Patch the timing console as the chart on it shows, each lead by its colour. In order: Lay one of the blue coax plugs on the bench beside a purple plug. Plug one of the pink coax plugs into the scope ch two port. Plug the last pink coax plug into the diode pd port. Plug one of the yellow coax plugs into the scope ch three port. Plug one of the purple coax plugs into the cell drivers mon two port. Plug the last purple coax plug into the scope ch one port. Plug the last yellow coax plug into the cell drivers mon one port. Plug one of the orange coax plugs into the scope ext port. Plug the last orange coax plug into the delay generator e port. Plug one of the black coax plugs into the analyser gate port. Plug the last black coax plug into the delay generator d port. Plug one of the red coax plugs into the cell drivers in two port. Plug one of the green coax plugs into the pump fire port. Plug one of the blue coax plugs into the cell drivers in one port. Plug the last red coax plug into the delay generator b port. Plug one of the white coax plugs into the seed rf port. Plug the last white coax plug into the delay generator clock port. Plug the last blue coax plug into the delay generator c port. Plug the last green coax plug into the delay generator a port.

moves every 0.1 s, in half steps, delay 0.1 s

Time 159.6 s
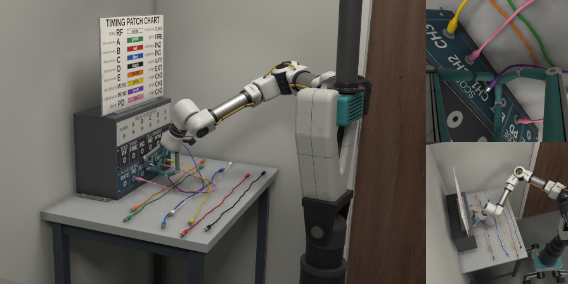C515 R451657717458586530495531405006t500487668i505506665m495506666e567564710

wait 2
R501498496
hold
R504498495
R511496494
R515498492
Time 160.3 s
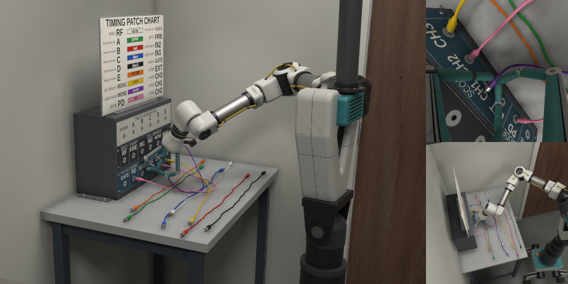C515 R451657717457585530495531405006t500487668i505506665m495506666e568565710

R518498492
R517504496497504497500
R516510500495506493500
R512516505492510488500
R508522509488514484500
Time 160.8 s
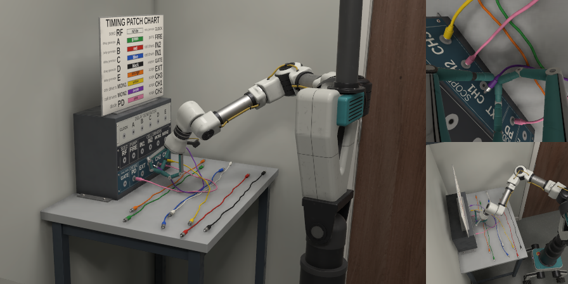C515 R455659716459586529494530405006t500487668i505506665m495506666e570566711

R504520511489514485500
Rt500509495i494495496m506491495
hold
hold
hold
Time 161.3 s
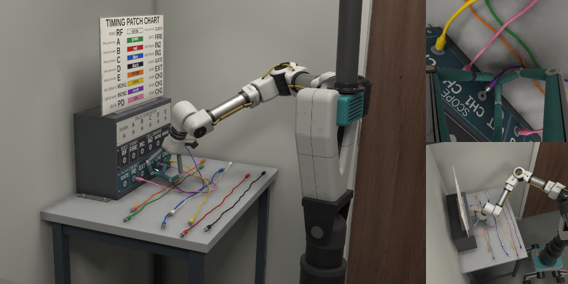C515 R456663718468591527489525404006t500487668i504506665m495506666e565565709

R501496498500500500500
hold
hold
R495498496
R490500496498500499500
R487502497
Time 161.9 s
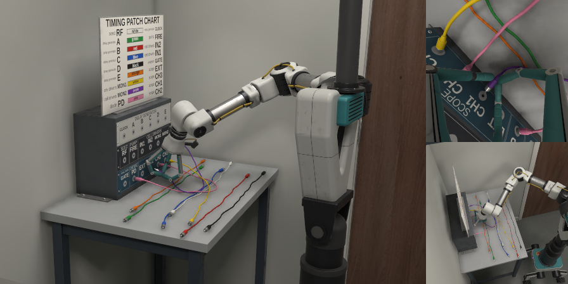C515 R456662718468591527489525404006t500487668i504506665m495506666e565565709

R486502498498502499500
R487498499
R489494498
R492490501
R494488500
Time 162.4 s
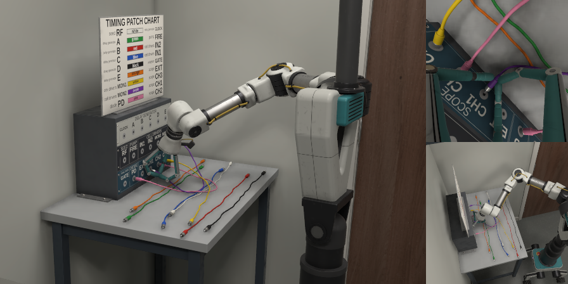C515 R453663718469591526489524403006t500487668i504506665m495506666e562566708

R496484502500500503500
R497480500t500509496i495494497
R498476499502500504500
R500474497502500504500e503488503
R497476495502498504500
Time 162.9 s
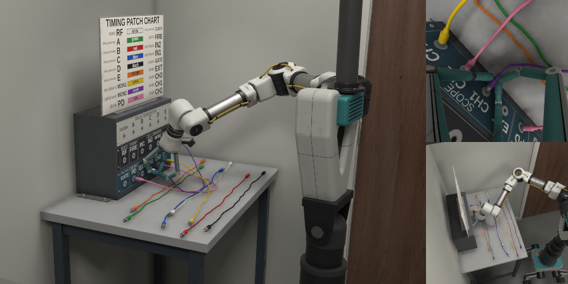C515 R453661718467590526489524404006t500487668i505505665m496506666e563565709

R494478492503496503500
R492484488506492502500i494496497m504490495
R492488488507488504500t500511494i494495497m506493496
R492492488509488508500
R492494491509490511500
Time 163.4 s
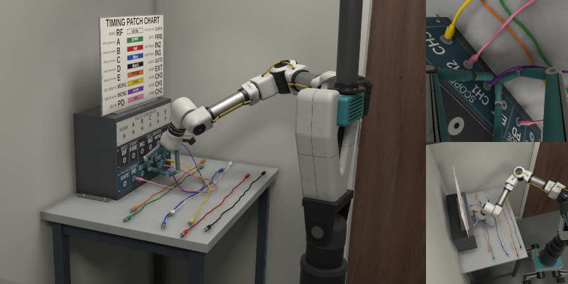C515 R453658717463589528493527404005t500487668i505505666m496506666e565563709

R494496492508492509500
hold
hold
hold
R492494493
hold
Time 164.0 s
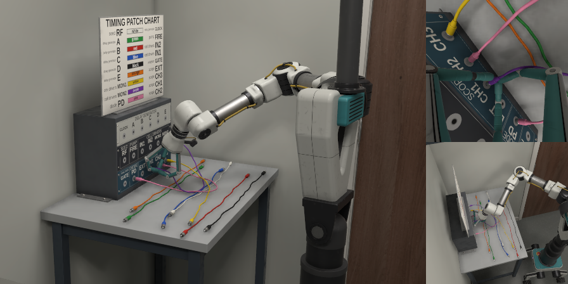C515 R452658717458586530495530405006t500487668i505505666m496506666e568565710

Rt500517490i488491492m512489491
R490496494t500524483i480486484m520485483
R488496492t500525482i478485482m522484481
R487496494
R486496495
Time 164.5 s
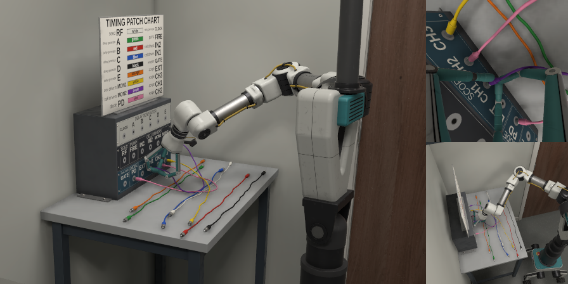C515 R452658717458586530495530405005t500489666i505506665m496506666e567565710

R484496497
R481494497
R479494497
R477494499
hold
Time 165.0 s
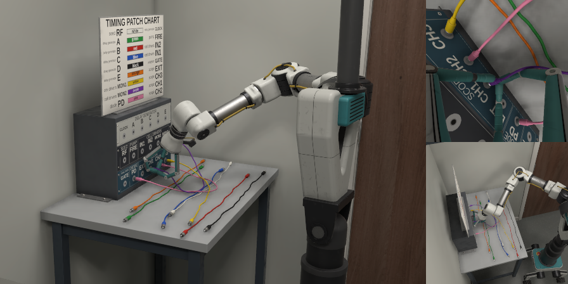C515 R451658717458586530495530405005t500490665i505507665m496507666e566565709

hold
hold
hold
hold
R490492494498500499500t500520488i481485484m519484484
R492492493t500509495i492491493m508491493
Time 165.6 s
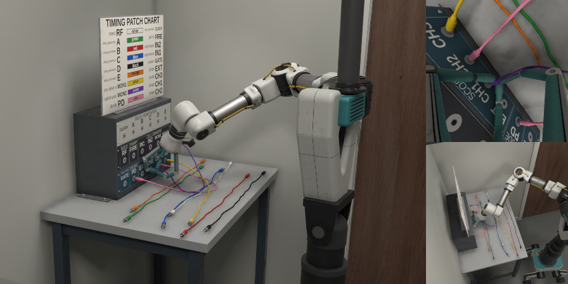C515 R450658718457586530495530405005t500490665i505507665m496507666e566566709

R497492492t500497501i506499500m494499500
R501492490t500492503i511502502m488502502
R505492488t500493503i512502503m486502502
R511488488498504499500t500495502i510503502m486502503
R517480486496510499500t500499500i506502501m487501502
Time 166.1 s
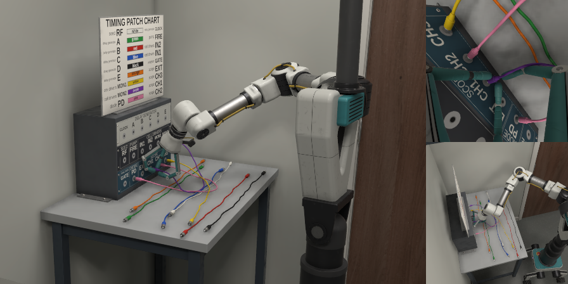C515 R450658716457586529495530405020t500481668i515508668m489509666e566565710

R526470483491514498500m490501502
R534454476482520493500t500501499m493500502
R545442470476522487500i501500500m499500501e517458504
R549432453473514485500t500501500i499500500m505499500e520448504
R553434433473500482500i497499500m506499499
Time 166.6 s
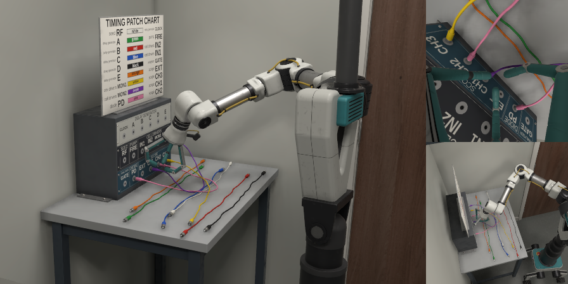C515 R457651712464590524485520403030t500481667i519510668m478510668e570561711

R553446406479476482500
R549460386487456481500m502500499
R542476372492442482500i499500500m501500500
R536486367496436483500
R535494366496434483500
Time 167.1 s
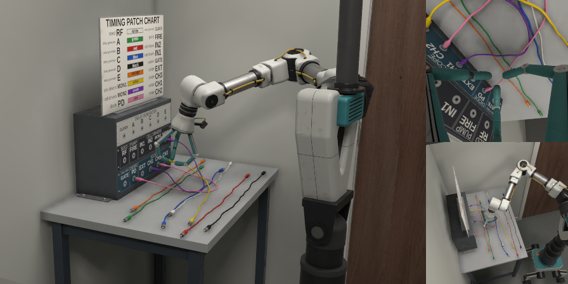C515 R468642690473596507510510401024t500482667i516509668m484509668e574553711

R535496366498434485500
R538496366500434484500e462482486
R539498364503432484500e456476483
R539500364505432486500
R539506364505432486500
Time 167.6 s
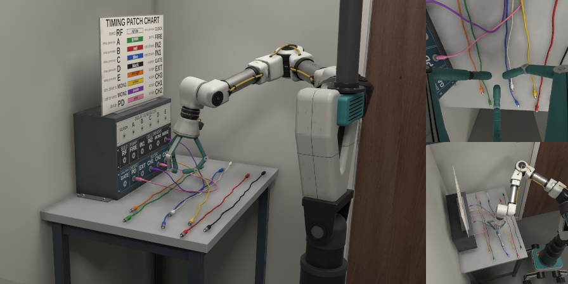C515 R476642662483598496556506417024t500482667i516509668m484509668e567550709

R540514365505434486500
R538522368506434487500
R538530371508436488500e419504459
R535534377509438489500e416504451
R535534384508442491500e417504446
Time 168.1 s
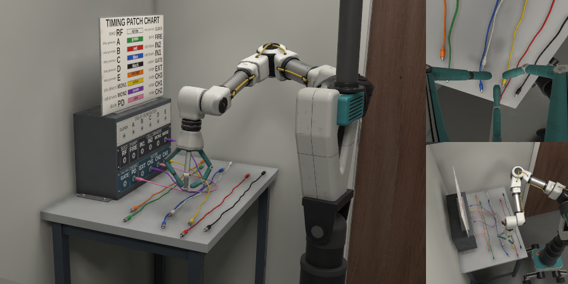C515 R484646634495600496588502453024t500482667i516509668m484509668e551549702

R532534393508448491500
R522518426505464494500
hold
R505502488
hold
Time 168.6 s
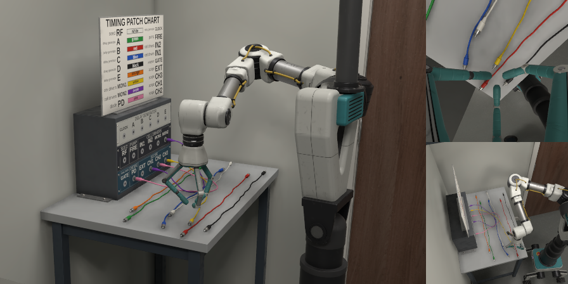C515 R490651618501600500598499480024t500482667i516509668m484509668e536549691

hold
hold
R501518508502500501500
R501540520
R503558530
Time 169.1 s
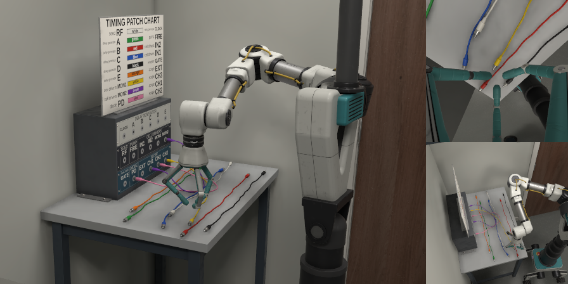C515 R490653619500600500598500480024t500482667i516509668m484509668e536550692

R504560532
R503552524
R501542514502502501500
R499530504
R494522500
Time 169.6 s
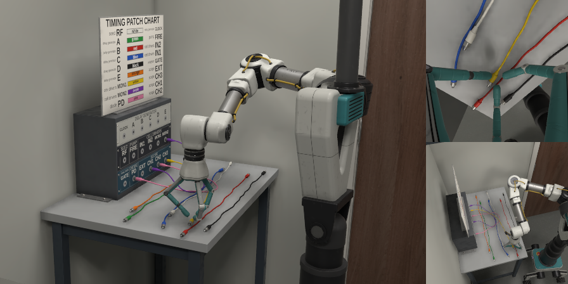C515 R490664625500600500598500480024t500482667i516509668m484509668e539557694

R490514499
R486506501
R487504499
R493504499
R497504497
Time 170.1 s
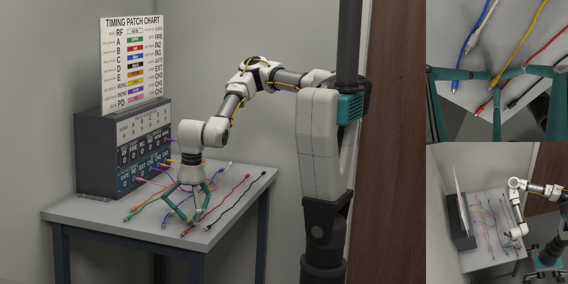C515 R488667625500600500598500479024t500482667i516509668m484509668e537560694

hold
hold
hold
Rt500503500i497498500m503499500
Rt500505500i495497500m505498500
Rt500505500m505497500
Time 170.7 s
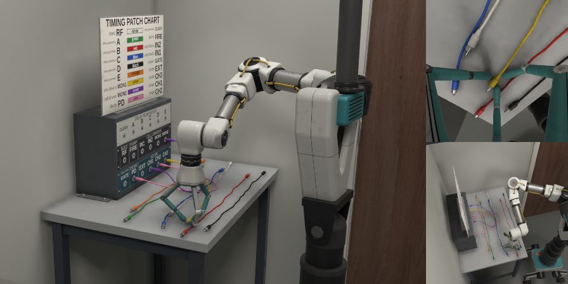C515 R487668625500600500598500479022t500483668i515509668m485509668e537560693

Rt500505500i495497500m504497500
Rt500500499i495497500m500499500
Rt500502499i498499499m502498499
Rt500506497i495497496m506496496
Rt500510495i493495494m509494494
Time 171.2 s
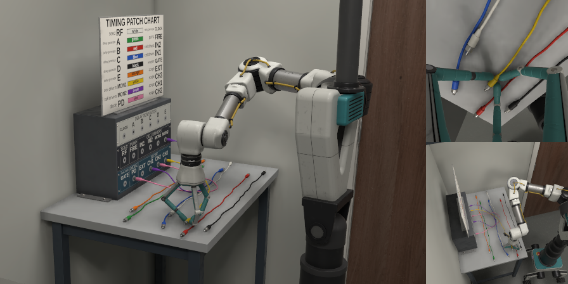C515 R487668625500600500598501479012t500486668i509506668m489507668e537560693

Ri492494494m509494494
Rt500509495i494494496
hold
hold
R501484498500502500500t500513493i490491493m511490492
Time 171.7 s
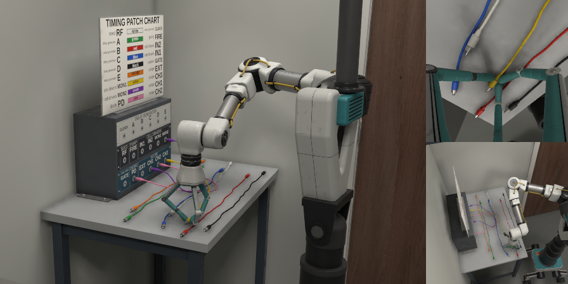C515 R487668625500600500598500479007t500488666i505506666m494507666e537560693

R501468498499504502500t500518489i484488488m517487487
R499444507497510503500t500518488i485488487m517486486
R497428521496518505500m516486487e540458527
R492414552495530506500t500516490i485487487e561448540
R489408580493538508500
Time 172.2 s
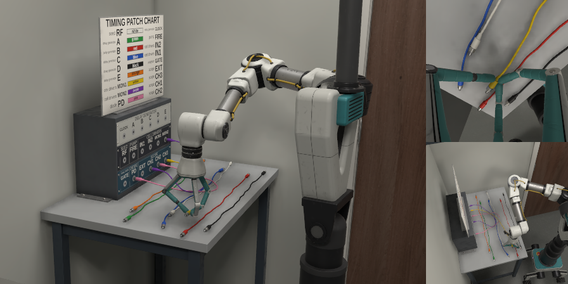C515 R487660626498600499597502475005t500490664i504506665m495508666e540556696

R484402603494544510500
R484402616492548512500
R482406625494552513500
R482416630494552513500e605478538
R480434636495554514500t500516492e597488532
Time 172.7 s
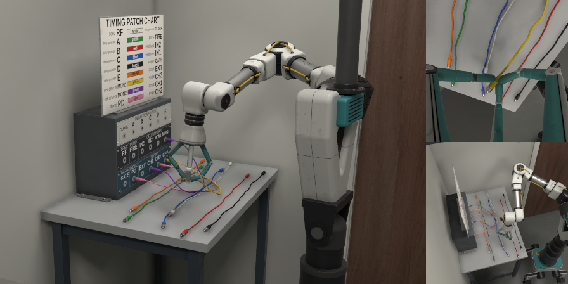C515 R483641647490599496584506446005t500490664i504506665m495508666e561547706

R477454642497556516500e588498527
R478476648501558517500e578514523
R478488653501560517500e571518519
R479494655503560518500e559518514
R481496653504560520500
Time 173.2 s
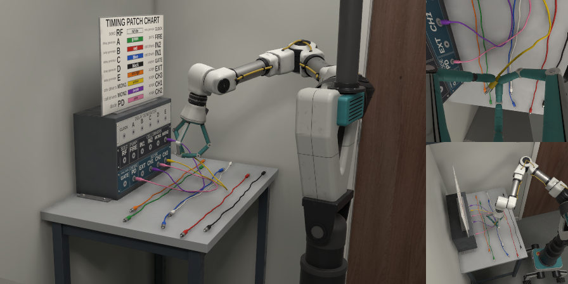C515 R478632678477597500554513417005t500490665i504506665m495508666e579547711

R481496650507560517500t500515492i484487486m516485486
R482496646507558517500
R480496639508554515500
R478498629509548514500
R471508610509540511500
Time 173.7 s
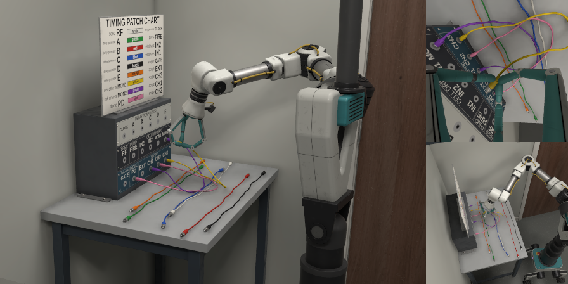C515 R473631711469594514513519403005t500490665i504506665m495508666e586551713

R466520587509532508500e470516498
R462534559506520505500e463516497
R462544538505510504500e459516496
R463546521503504503500
R467540514
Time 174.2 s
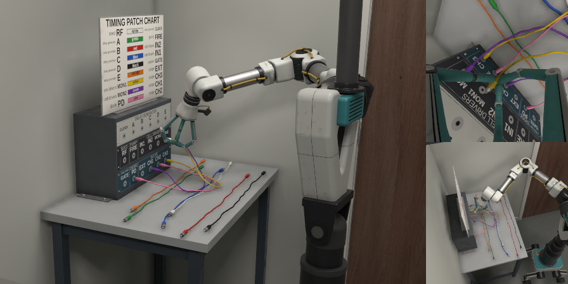C515 R466636730468591525491523403005t500490665i504506665m495508666e580554713

R479526506
hold
R498500499
hold
hold
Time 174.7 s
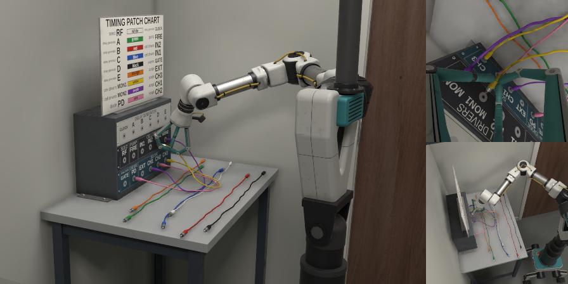C515 R462642733468591526490524403005t500490665i504506665m495508666e575556712

Rt500515493i484487485m516484485
hold
R498498496t500512495i487489488m513486488
R494498495500502500500t500510496i489490490m511487490
R490498496498502499500t500509497i491491491m509488491
